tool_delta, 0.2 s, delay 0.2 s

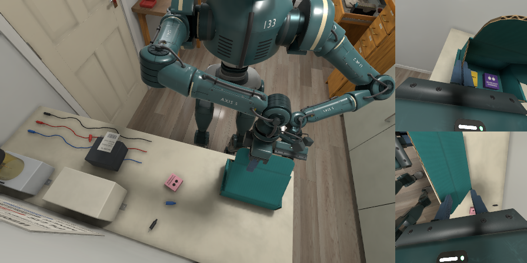R 169 538 216, -6 98 -20, -26 -21 -94, 44. L 312 650 202, -22 46 -86, -97 -2 24, 2. Base. Camera 764, 0 86 52, 100 0 0

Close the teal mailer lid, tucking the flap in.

R504471531488500500500 L500501500500500500498 B500500500
